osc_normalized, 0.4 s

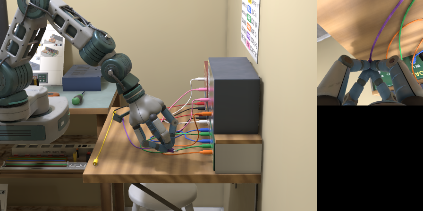R 536 -295 69, 53 -6 -84, 79 38 47, 3, tips 0 -14 155, 13 0 155, 0 8 152, -9 0 152. Base. Camera 567 -1697 604, -4 96 -29, 100 3 -2

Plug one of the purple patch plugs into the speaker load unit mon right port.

[0.249, -0.040, -0.050, 0.064, 0.024, 0.423, 1.00, 0.000, 0.000, 0.000, 0.000, 0.000, 0.000, 0.000, 0.000, 0.000, 0.000, 0.000, 0.000, 0.000, 0.000, 0.000]
